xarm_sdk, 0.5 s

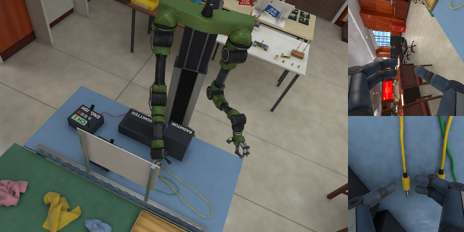R 547 -66 10, 0 -6 -100, 87 -48 3, 31, tips 0 -25 130, 12 24 130, -12 24 130. L 530 432 287, 88 41 -26, -24 -11 -97, 32, tips 0 25 130, 12 -24 131, -12 -24 130. Base. Camera 1406 -75 1631, -62 2 -78, -17 97 16
right.set_servo_cartesian([547.2, -66.4, 10.3, 178.4, 3.2, 60.9])
right.set_gripper_position(212)
right.move_thumb(0.0, -24.6, 129.6)
right.move_index(11.5, 23.9, 130.5)
right.move_middle(-11.5, 24.0, 130.2)
left.set_servo_cartesian([529.8, 432.1, 287.1, -105.1, -0.1, -65.0])
left.set_gripper_position(214)
left.move_thumb(0.0, 24.8, 129.6)
left.move_index(11.5, -24.3, 130.9)
left.move_middle(-11.5, -23.9, 130.4)
base.move(0.0, 0.0, 0.0)

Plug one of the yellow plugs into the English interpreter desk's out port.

right.set_servo_cartesian([546.6, -66.0, -3.4, 178.4, 3.2, 60.9])
right.move_thumb(0.0, -24.5, 129.7)
right.move_index(11.5, 24.6, 131.1)
right.move_middle(-11.5, 24.3, 130.3)
left.set_servo_cartesian([529.5, 432.3, 287.2, -105.1, -0.1, -65.0])
left.move_thumb(0.0, 25.0, 129.7)
left.move_index(11.5, -24.3, 131.0)
left.move_middle(-11.5, -23.7, 130.5)
base.move(0.1, 0.0, 0.0)
